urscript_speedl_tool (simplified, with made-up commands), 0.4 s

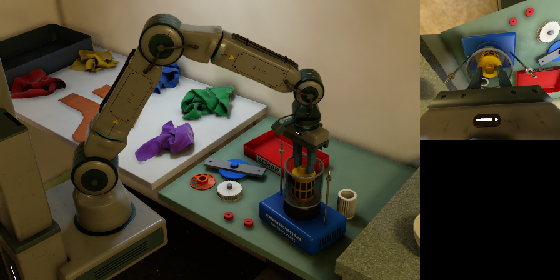R 199 803 1122, 0 100 0, -61 0 79, 33. Base. Camera 1792, -3 54 84, 100 5 0

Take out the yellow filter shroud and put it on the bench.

speedl(in_tool([0.001, 0.000, 0.016, 0.00, 0.00, 0.00]), a=5)
rq_move(224)
set_base([0.000, 0.000, 0.000])
